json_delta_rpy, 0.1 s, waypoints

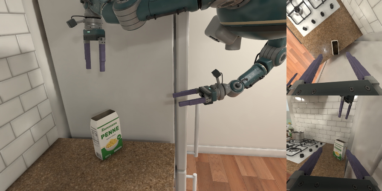R 208 160 256, 48 88 -9, 88 -48 0, 80. L 408 406 402, -4 14 -99, 97 24 0, 80. Camera -292 653 555, 78 -51 -37, -57 -82 -7

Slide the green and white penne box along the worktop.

{"right": {"position": {"x": -0.1, "y": -0.2, "z": -12.4}, "rotation": {"roll": -0.2, "pitch": -0.3, "yaw": -0.3}}, "left": {"position": {"x": -0.1, "y": -0.1, "z": -12.3}}}
